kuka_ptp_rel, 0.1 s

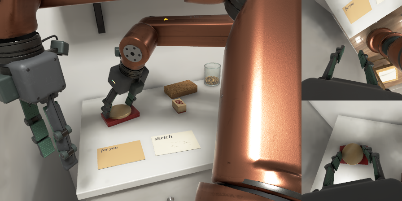R joints 129 8 -95 39 -73 61 -151, 749 291 899, 46 27 -85, 50 -86 0, 79. L joints 152 2 112 108 -129 -89 -120, 440 420 1006, 0 0 -100, -73 -68 0, 55. Torso joints 171. Camera 71 301 1282, 86 -15 -48, -22 -97 -8

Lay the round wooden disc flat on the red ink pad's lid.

R: PTP_REL {A1 -0.16, A2 0.08, A3 0.18, A4 -0.04, A5 0.11, A6 -0.15, A7 -0.05}
R: GRIP(97.3)
L: GRIP(54.5)
